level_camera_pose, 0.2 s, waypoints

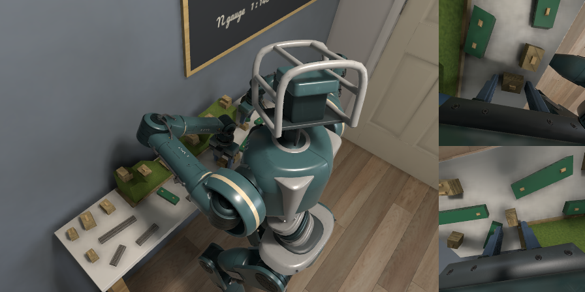R 150 974 1023, -15 98 14, -65 1 -76, 39. L 50 1013 806, 0 100 0, 82 0 -58, 56. Base. Camera 1034, 3 75 66, 100 -3 0
R537744506485598514435501424039 L512753452500600500582500442056 B500500500

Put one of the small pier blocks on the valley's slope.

L512753452500600500582500442018
